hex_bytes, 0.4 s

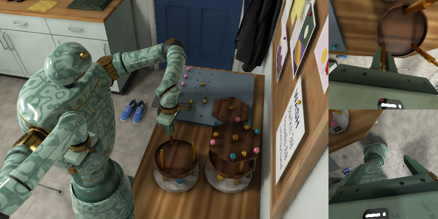R -291 771 502, 0 100 0, -41 0 -91, 110. L -16 818 688, 0 100 0, -43 0 -90, 15. Base. Camera 1016, -4 71 70, 100 5 0

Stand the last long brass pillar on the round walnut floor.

8008008008008008000008018028497FC7F1800FFF800800800
